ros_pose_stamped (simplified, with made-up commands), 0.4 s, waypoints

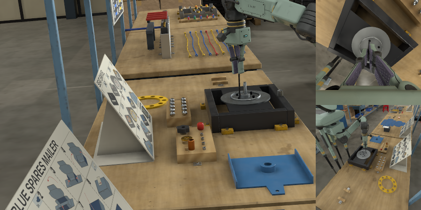R 562 -6 185, -3 1 -100, 57 -82 -2, 4. Base. Camera 797 1758 614, 4 -96 -29, -100 -1 -9
pose: {position: {x: 0.5620, y: -0.0061, z: 0.1846}, orientation: {x: -0.955, y: -0.296, z: 0.011, w: 0.009}}
gripper: {position: 0.0040}
base: {forward: 0.0000, left: 0.0000, turn_left: 0.000}

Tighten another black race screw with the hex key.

pose: {position: {x: 0.5635, y: -0.0087, z: 0.1847}, orientation: {x: -0.781, y: -0.624, z: 0.013, w: 0.004}}
gripper: {position: 0.0000}
